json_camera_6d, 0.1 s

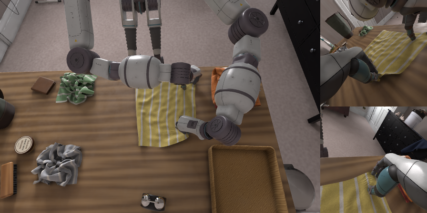R 155 -124 964, 2 44 90, 71 -64 29, 42, tips 22 27 153, 30 89 155, 6 89 154. L 123 110 825, 4 38 92, 93 33 -17, 0, tips 21 -48 154, 30 -63 154, 11 -63 156. Base. Camera 1641, -6 -41 -91
{"right": {"position": [0.155, -0.124, 0.964], "rotation": [-0.701, -0.635, 0.324, 0.713, -0.638, 0.292], "gripper": 0.042, "thumb": [0.022, 0.027, 0.153], "index": [0.030, 0.089, 0.155], "middle": [0.006, 0.089, 0.154]}, "left": {"position": [0.123, 0.110, 0.825], "rotation": [0.370, -0.863, 0.345, 0.928, 0.329, -0.173], "gripper": 0.000, "thumb": [0.021, -0.048, 0.154], "index": [0.030, -0.063, 0.154], "middle": [0.011, -0.063, 0.156]}, "base": [0.000, 0.000, 0.000]}

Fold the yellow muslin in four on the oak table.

{"right": {"position": [0.156, -0.122, 0.969], "rotation": [-0.701, -0.635, 0.325, 0.712, -0.648, 0.270], "gripper": 0.042, "thumb": [0.022, 0.027, 0.153], "index": [0.030, 0.089, 0.154], "middle": [0.006, 0.090, 0.155]}, "left": {"position": [0.123, 0.109, 0.826], "rotation": [0.373, -0.860, 0.347, 0.927, 0.333, -0.173], "gripper": 0.000, "thumb": [0.026, -0.089, 0.134], "index": [0.028, -0.040, 0.143], "middle": [0.007, -0.048, 0.147]}, "base": [0.000, 0.000, 0.000]}
